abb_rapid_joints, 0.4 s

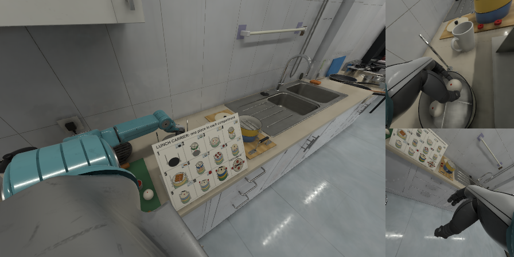R joints 90 76 -74 93 113 -73 -40, 463 -384 324, 0 0 -100, 57 82 0, 78, tips 15 0 124, 24 93 126, 6 93 126. L joints -7 60 5 94 51 -54 40, 418 517 67, -1 -24 -97, -85 -51 13, 20, tips 16 -22 124, 15 -69 125, 7 -44 68. Torso joints 374. Base. Head 49 40. Camera 103 64 627, 50 58 -64, 75 -66 0
T_ROB_R: MoveAbsJ [90.5,76.4,-74.2,92.9,112.9,-73.1,-39.9], vmax, fine, tool0;
T_ROB_R: g_MoveTo 78.0;
T_ROB_R: Set_thumb [15.3,0.0,124.5];
T_ROB_R: Set_index [23.8,92.8,125.8];
T_ROB_R: Set_middle [6.2,93.1,125.5];
T_ROB_L: MoveAbsJ [-7.2,59.8,4.9,93.9,51.1,-54.3,39.8], vmax, fine, tool0;
T_ROB_L: g_MoveTo 19.6;
T_ROB_L: Set_thumb [15.5,-21.9,123.8];
T_ROB_L: Set_index [15.5,-69.4,125.4];
T_ROB_L: Set_middle [6.7,-43.6,67.5];
Set_torso [374.0];
Set_base [0.0,0.0,0.0];
Set_head [48.8,40.0];

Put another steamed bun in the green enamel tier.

T_ROB_R: g_MoveTo 78.2;
T_ROB_R: Set_thumb [15.5,0.0,124.7];
T_ROB_R: Set_index [23.8,93.0,125.8];
T_ROB_R: Set_middle [6.2,93.7,125.6];
T_ROB_L: MoveAbsJ [-5.5,56.9,2.0,90.3,48.9,-51.2,38.2], vmax, fine, tool0;
T_ROB_L: g_MoveTo 5.0;
T_ROB_L: Set_thumb [15.6,-25.2,123.5];
T_ROB_L: Set_index [15.9,-65.3,124.7];
T_ROB_L: Set_middle [6.6,-43.7,67.5];
Set_base [0.0,-0.2,0.0];
Set_head [48.7,40.0];
